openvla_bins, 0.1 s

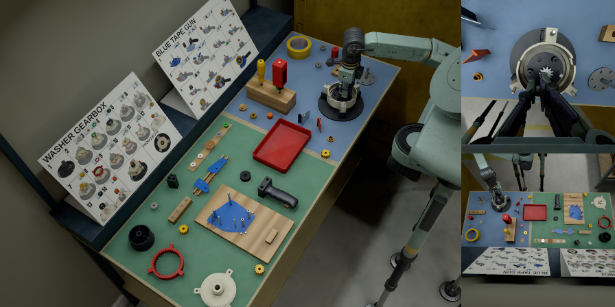R 430 -230 1678, 10 57 82, 48 -75 46, 6. Base. Camera 1343, -10 -59 -80

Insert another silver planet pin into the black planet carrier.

128 129 129 128 128 128 0 128 128 128
